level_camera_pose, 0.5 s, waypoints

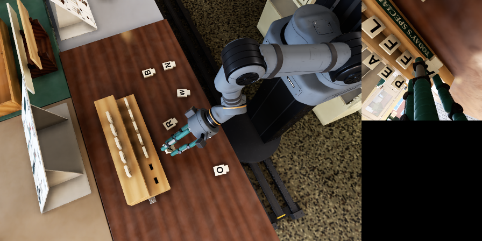R -35 917 260, -72 63 -30, 56 78 29, 42. Base. Camera 1013, 1 93 37, 100 -1 0
R491729315428563470556578529042 B500500500

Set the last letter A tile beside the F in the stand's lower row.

R481726304413531462528595515036
